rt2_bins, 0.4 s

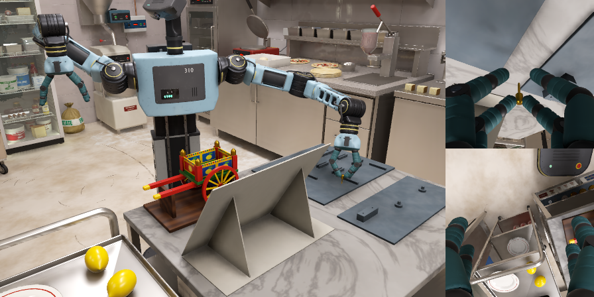R 263 -394 365, 0 0 -100, 0 100 0, 112, tips 19 -66 131, 19 66 131, -19 66 131, -19 -66 131. L 543 463 96, 30 -23 -93, 63 78 1, 22, tips 19 19 131, 19 -19 131, -19 -11 131, -19 11 131. Base. Camera 1523 -227 645, -90 25 -37, 28 96 -2

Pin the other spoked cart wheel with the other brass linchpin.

0 128 128 128 128 128 128 0 128 128 128 128 128 128 128 128 128 128 128 128 110 121 129 129 128 69 204 128 128 128 128 128 128 128 128 128 128 128 128 128 128 128
